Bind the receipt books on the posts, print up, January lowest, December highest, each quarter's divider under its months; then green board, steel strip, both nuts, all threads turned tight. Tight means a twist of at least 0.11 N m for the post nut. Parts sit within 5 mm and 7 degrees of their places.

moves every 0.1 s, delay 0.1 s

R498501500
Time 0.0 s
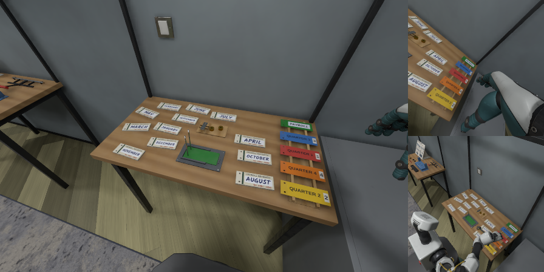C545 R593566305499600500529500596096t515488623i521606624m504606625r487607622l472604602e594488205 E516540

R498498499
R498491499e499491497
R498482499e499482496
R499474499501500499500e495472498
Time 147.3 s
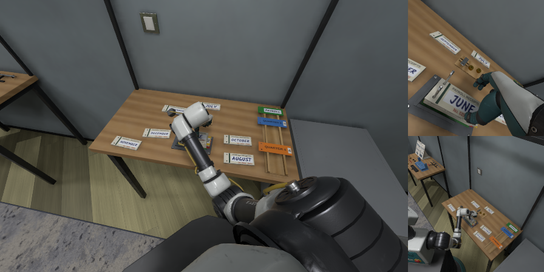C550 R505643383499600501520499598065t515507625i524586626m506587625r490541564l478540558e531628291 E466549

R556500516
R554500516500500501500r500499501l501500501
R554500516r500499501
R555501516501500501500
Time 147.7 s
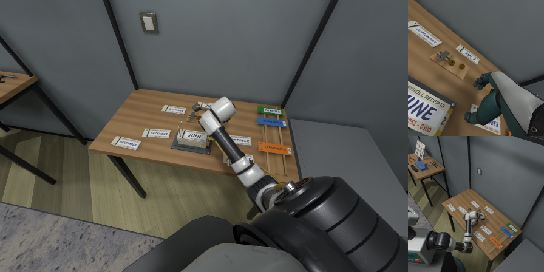C550 R527643389498600500520500598065t515507625i524586626m506587625r490540566l479540559e558622297 E466549

R555502516l500499501
R555503517
R554503517500500501500
R555504517
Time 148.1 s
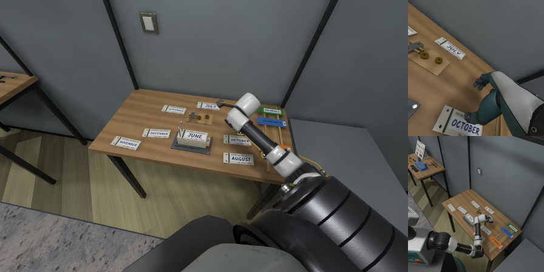C550 R550644396496600501520500598065t515507625i524586626m506587625r490540566l479539560e583607299 E466549

R549503515
R540502512501500501500
R525501507
R511501503
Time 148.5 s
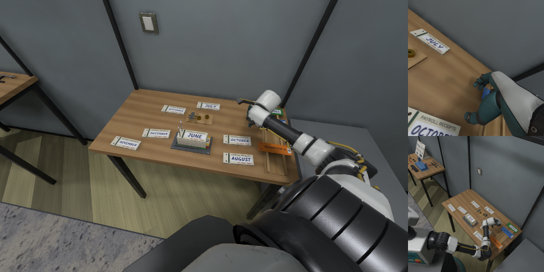C550 R566645401495600501519500598065t515507625i524586626m506587625r490540566l479539560e595593300 E466549

R502501500
hold
hold
hold
hold
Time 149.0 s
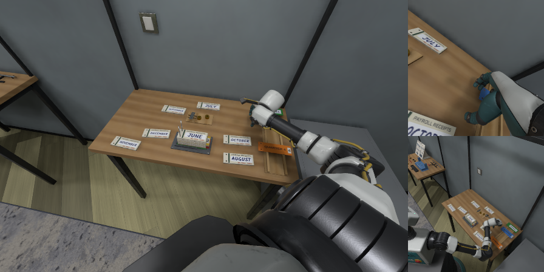C550 R567645401495600501519500598065t515507625i524586626m506587625r490540566l479539560e595592300 E466549

R499501500
R498501500
hold
hold
hold
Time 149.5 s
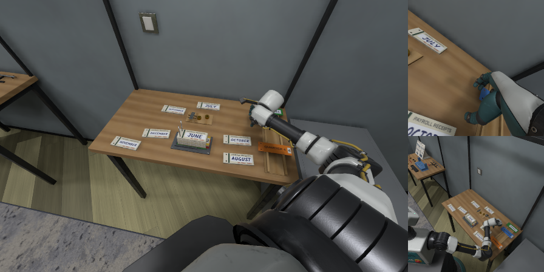C550 R567645401495600502519499598065t515507625i524586626m506587625r490540566l479539560e595593300 E466549

Ri499501500
Rt500495501i499506501m500503501r500499505l500500501
Rt500489500i498509501m500509501r499501525l501497513
Rt500484499i498515499m499516500r496528551l499509537
Rt500486498i498514498m498516500r496557550l494541547
Rt500491498m498511499r498557530l492563530
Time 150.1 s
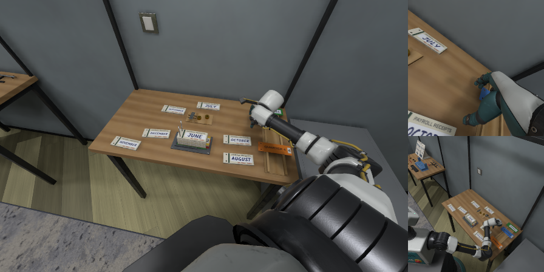C550 R567645401495600502519500598090t515494625i522599626m505599626r488550607l479539586e595593300 E466549

Rr501538506l494552507
Rr501518498l498530493
Rr500511498l500512495
hold
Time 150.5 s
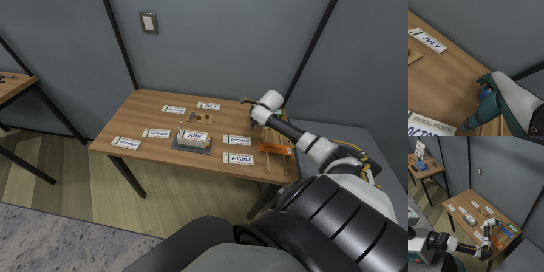C550 R567645401495600501519500598096t515488623i521604625m504606625r488602622l472601604e595593300 E466549

hold
R510502502t500504501i500498501m500497500r500498500l500498501
R523505506t500517502i500488501m500488500r500488500l500490505
R537507511m500488500l500490505
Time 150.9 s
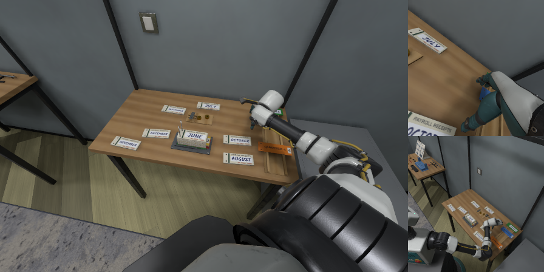C550 R569646402495600501519500598096t515490623i521603625m504605625r487605622l472601604e596591301 E466549

R546509514500499501500t500512500i500489499m500488500r500489500l500495502
R552510516t500502499i500498499m500495500r500496500l500496501
R551509516500500501500t500501500i500497500m500495500r500495500
R541507513r500496500
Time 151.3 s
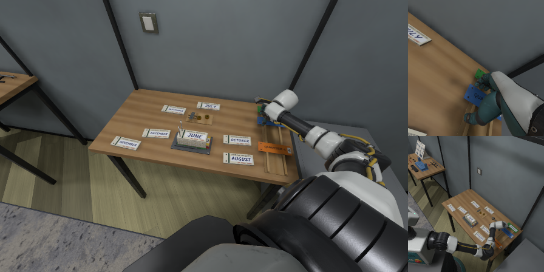C550 R588649408494600501519500598072t515504624i521591625m504592625r487593622l472591608e595589303 E466549

R531506509t500501500m500497500
R516503504
hold
hold
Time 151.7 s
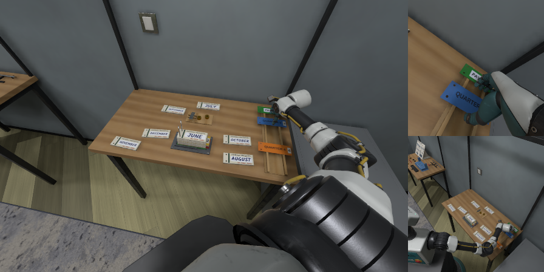C550 R599651411493600501519500598069t515505624i521589626m504588625r487589622l472590608e592590306 E466549

hold
hold
hold
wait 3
R500507498
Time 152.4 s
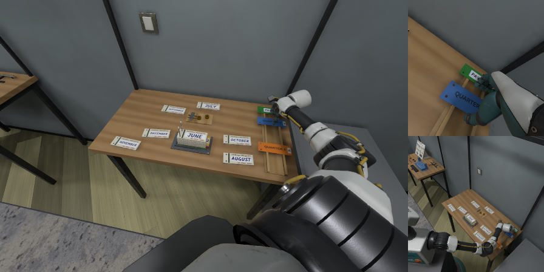C550 R599651411494600501519500598069t515505624i521589626m504588625r487589622l472590608e592590306 E466549

R500515497
R500520497
R499517498t500506500i500495500m500494500r500495500l500493501
R499510499501500501500t500511500i500489500m500489500r500489500l500492501
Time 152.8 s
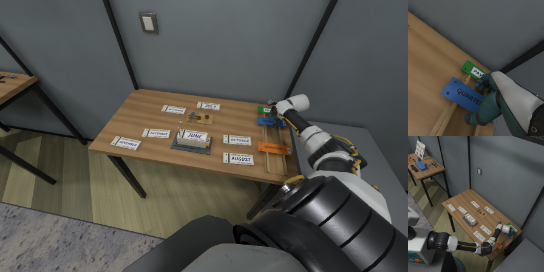C550 R599657411493600501519500598067t515506624i521588626m504587625r487588622l472589609e589594307 E466549

R499505499t500506500i500494500m500494500r500493500l500495501
R500501499t500504500i500499500m500499500r500495500l500496500
Rt500503500m500501500r500497500l500497500
Rt500504500i500499500m500499500r500496500l500496500
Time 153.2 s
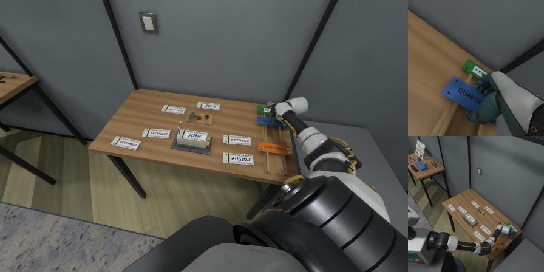C550 R599659411493600502519500598055t515512624i521582626m504582625r487580622l472581609e588595307 E466549

Rr500499500
hold
Rt500504500r500499500l500499500
R499496499
R499492499
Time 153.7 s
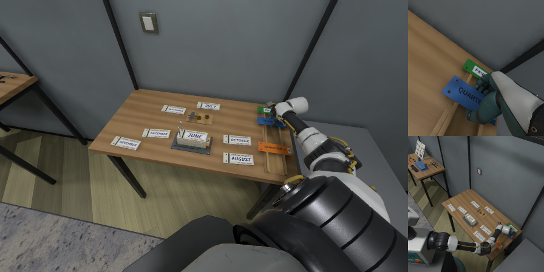C550 R599658411493600502519500598054t516513625i521582626m504581625r487580622l472579609e588595307 E466549

R499486499
R499484498t499504500m500498500
R499488498
hold
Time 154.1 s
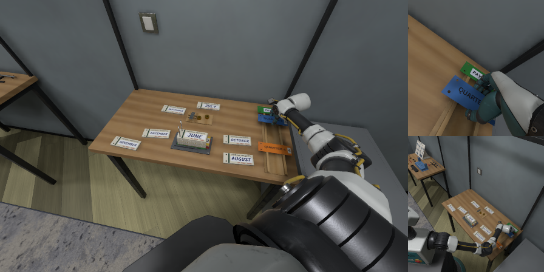C550 R599653411493600502519500598053t516513625i521582626m504581626r487580622l472579609e592591306 E466549

hold
hold
R489495498
R477491496t500503500i500497500m500498500r500499500l501501500
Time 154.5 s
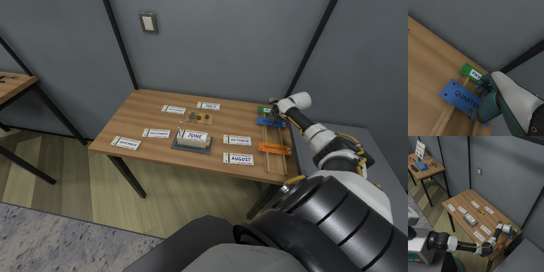C550 R598652411492600502519500598049t515516625i521581626m504579625r487579622l472579609e592591305 E466549

R463486493500500499500t500500499i500496500
R453486490t500503500i500498500
R460488492499499500500t500499500i500499500
R480495495
